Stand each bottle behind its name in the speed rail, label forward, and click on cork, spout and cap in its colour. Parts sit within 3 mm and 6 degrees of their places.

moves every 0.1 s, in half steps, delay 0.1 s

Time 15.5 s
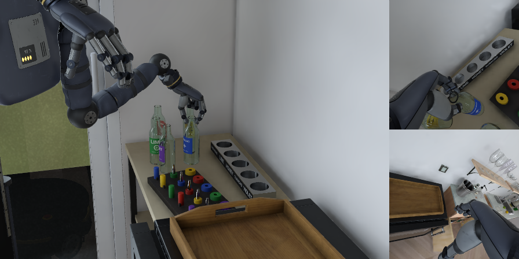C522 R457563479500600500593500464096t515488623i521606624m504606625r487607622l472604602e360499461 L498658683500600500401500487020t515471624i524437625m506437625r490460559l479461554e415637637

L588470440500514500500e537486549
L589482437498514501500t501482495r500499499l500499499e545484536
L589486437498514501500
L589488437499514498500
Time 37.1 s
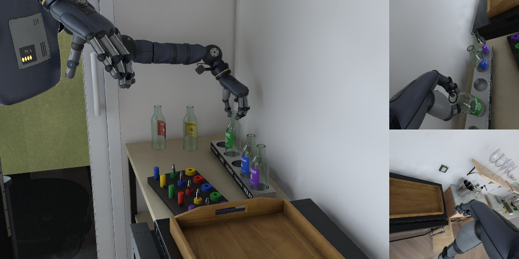C522 R458563479500600500593500464096t515488623i521606624m504606625r487607622l472604602e360499461 L534658692501600500418500557020t515471624i524437626m506437626r490457556l478458551e440599689

L498508501
L497510499
L497510499
L498510501
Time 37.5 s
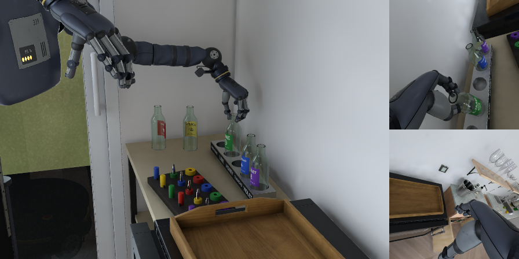C522 R458563479500600500593500464096t515488623i521606624m504606625r487607622l472604602e360499461 L534660692501600500418500557020t515471624i524437626m506437626r490457556l478458551e440600688

L498510501
L498510501
L498506501
hold
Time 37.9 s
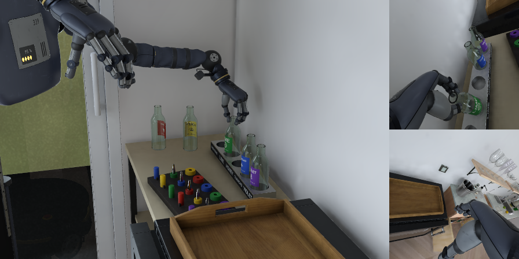C522 R458563479500600500593500464096t515488623i521606624m504606625r487607622l472604602e360499461 L533663693501600500418501557020t515471624i524437626m506437626r490457556l478458551e440601687

hold
hold
L500502500501500502500t501485496m500508497
L500504500499500503500t501493499i499504499m500504499
L500502500t500501500i500499500m500499500
